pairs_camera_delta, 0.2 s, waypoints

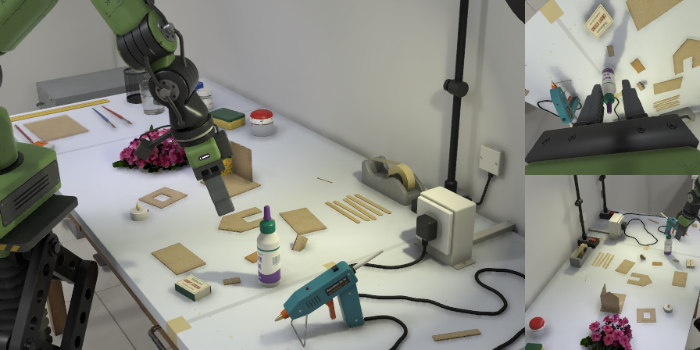R -67 44 1205, 31 84 44, -21 -39 90, 32. Camera 686, -4 -91 -41

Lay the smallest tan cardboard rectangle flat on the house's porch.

position x=+1 y=+19 z=+9
